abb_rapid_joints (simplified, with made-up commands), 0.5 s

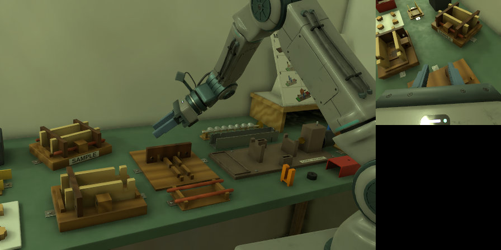R joints -25 42 -22 99 -95 -58 -127, 623 248 988, 18 74 -64, 97 -24 -1, 42. Torso joints 556. Base. Camera -288 500 1377, 87 -33 -36, -32 -94 8
MoveAbsJ [-24.8,41.9,-21.8,99.4,-95.2,-58.4,-127.0], v10, fine, tool0;
g_MoveTo 41.9;
Set_torso [556.1];
Set_base [0.0,0.0,0.0];

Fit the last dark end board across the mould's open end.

MoveAbsJ [-13.6,55.0,-21.1,77.3,-108.3,-78.6,-131.5], v200, fine, tool0;
Set_base [-0.1,0.0,0.0];
